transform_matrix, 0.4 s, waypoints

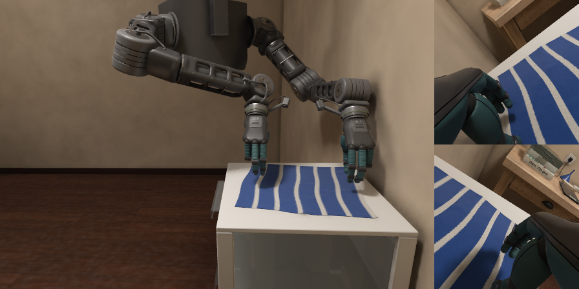R 517 -121 927, 0 1 -100, 74 -67 -1, 43, tips 15 18 124, 24 76 125, 6 76 125, -10 40 66. L 672 47 920, 0 0 -100, -79 61 0, 43, tips 15 -18 124, 24 -76 125, 7 -76 125, -10 -40 66. Base. Camera 1114 -578 1209, -84 46 -28, 49 87 -4
right matrix: 0.667 0.745 -0.002 0.517 0.745 -0.667 0.007 -0.121 0.004 -0.006 -1.000 0.927; gripper: 0.043; thumb: 0.015 0.018 0.124; index: 0.024 0.076 0.125; middle: 0.006 0.076 0.125; ring: -0.010 0.040 0.066
left matrix: -0.611 -0.791 -0.002 0.672 -0.791 0.611 0.003 0.047 -0.001 0.003 -1.000 0.920; gripper: 0.043; thumb: 0.015 -0.018 0.124; index: 0.024 -0.076 0.125; middle: 0.007 -0.076 0.125; ring: -0.010 -0.040 0.066
base: 0.000 0.000 0.000

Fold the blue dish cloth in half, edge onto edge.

right matrix: 0.677 0.736 -0.001 0.509 0.736 -0.677 0.007 -0.129 0.004 -0.006 -1.000 0.898; ring: -0.010 0.040 0.067
left matrix: -0.625 -0.781 -0.002 0.674 -0.781 0.625 0.003 0.042 -0.001 0.004 -1.000 0.894; thumb: 0.015 -0.017 0.124; index: 0.024 -0.075 0.125; ring: -0.010 -0.040 0.067
